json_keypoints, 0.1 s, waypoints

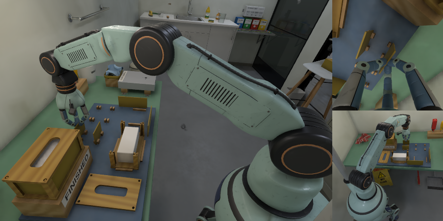R 634 188 100, -1 -1 -100, 81 59 -1, 0, tips 0 -10 146, 5 4 146, -6 4 145. Base. Camera 63 403 572, 46 -66 -59, -78 -61 8
{"arm": {"points": [634.9, 188.8, 219.7, 626.0, 182.2, 99.8, 642.5, 194.2, 99.6], "thumb": [0.0, -10.5, 146.3], "index": [5.3, 4.2, 146.0], "middle": [-6.0, 4.2, 145.4]}, "base": [0.0, 0.0, 0.000]}

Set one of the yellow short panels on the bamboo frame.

{"arm": {"points": [602.4, 149.5, 279.7, 575.1, 142.3, 160.0, 627.0, 156.8, 159.4], "thumb": [0.0, 17.5, 127.3], "index": [-25.9, -15.5, 114.8], "middle": [24.2, -14.2, 116.1]}, "base": [-0.3, -0.2, 0.000]}
